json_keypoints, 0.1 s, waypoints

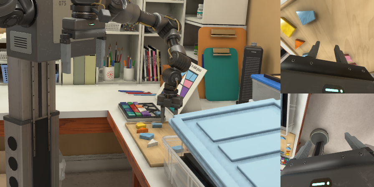R 512 -348 468, 0 0 -100, 0 -100 0, 110. L 288 461 70, 0 -1 -100, 97 23 0, 49. Base. Camera 1233 -1107 673, -56 79 -25, 81 59 5
{"right": {"points": [511.8, -347.8, 588.1, 511.8, -282.9, 468.1, 511.8, -412.9, 468.1]}, "left": {"points": [287.2, 461.8, 190.1, 321.0, 468.8, 70.1, 254.1, 453.1, 70.0]}, "base": [0.0, 0.0, 0.000]}

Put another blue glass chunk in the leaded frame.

{"right": {"points": [512.0, -347.9, 588.1, 511.9, -282.8, 468.2, 511.9, -412.8, 468.1]}, "left": {"points": [354.1, 388.9, 190.2, 388.8, 386.7, 70.3, 320.3, 391.1, 70.1]}, "base": [0.1, 0.3, 0.000]}
